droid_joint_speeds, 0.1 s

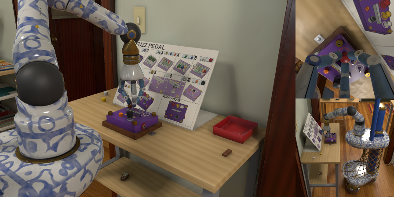R joints -65 46 -76 120 55 59 33, 448 47 76, 3 0 -100, 30 -96 1, 15, tips 0 -15 146, 13 8 146, -14 8 146. Torso joints 532. Base. Camera -272 -591 432, 74 58 -34, 62 -78 0

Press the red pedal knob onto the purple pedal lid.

[0.07, 0.04, 0.10, 0.01, 0.07, -0.07, -0.05, 1.00, 0.000, 0.000, 0.000, 0.000, 0.000, 0.000, 0.000, 0.000, 0.000, 0.000, 0.000, 0.000, 0.00]
